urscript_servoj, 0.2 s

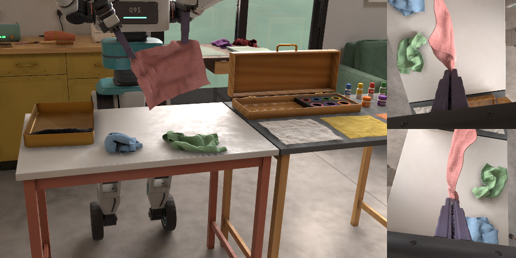R joints 136 29 -136 96 -24 54 -60, 470 -64 294, -1 50 -87, 100 1 0, 2. L joints 117 30 -93 87 113 -102 -31, 464 140 347, 0 0 -100, -100 -1 0, 2. Torso joints 387. Base. Camera 2111 -300 618, -90 27 -35, 27 96 3
servoj([2.3776, 0.5061, -2.3761, 1.6730, -0.4103, 0.9338, -1.0504]) # right
rq_move(251) # right
servoj([2.0478, 0.5292, -1.6291, 1.5258, 1.9795, -1.7726, -0.5357]) # left
rq_move(250) # left
set_torso([0.387])
set_base([0.000, 0.000, 0.0000])

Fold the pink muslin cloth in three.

servoj([2.4067, 0.4493, -2.3340, 1.6349, -0.4951, 1.0314, -0.9485]) # right
rq_move(255) # right
servoj([2.0440, 0.5325, -1.6311, 1.5291, 1.9764, -1.7687, -0.5356]) # left
rq_move(255) # left
set_base([0.000, 0.000, 0.0002])
